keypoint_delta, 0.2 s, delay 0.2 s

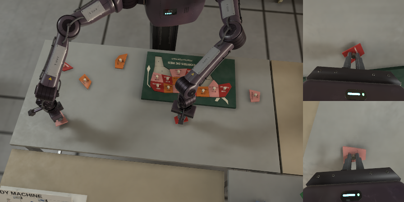R -460 1306 552, 0 100 0, -53 0 85, 12. L 164 1305 555, 0 100 0, -94 0 33, 12. Base. Camera 1345, 1 90 44, 100 -1 0

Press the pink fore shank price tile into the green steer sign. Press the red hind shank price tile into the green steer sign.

R500461501494500510507500490 L500462500511500497488500505 B500500500
